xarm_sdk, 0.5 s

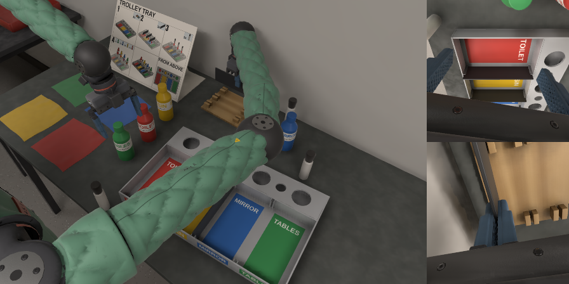R 1003 -8 94, 0 0 -100, -100 0 0, 3. L 505 65 222, 2 -21 -98, 99 -13 5, 110. Base. Camera 121 -577 922, 52 41 -75, 62 -79 0
right.set_servo_cartesian([1002.5, -8.5, 93.7, -180.0, 0.0, -89.9])
right.set_gripper_position(24)
left.set_servo_cartesian([505.5, 64.8, 222.2, 177.2, 11.8, 81.9])
left.set_gripper_position(850)
base.move(0.0, 0.0, 0.0)

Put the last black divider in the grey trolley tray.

right.set_servo_cartesian([946.0, -25.7, 144.4, -179.8, -0.2, -93.2])
right.set_gripper_position(1)
left.set_servo_cartesian([505.6, 64.5, 222.2, 177.3, 11.7, 81.9])
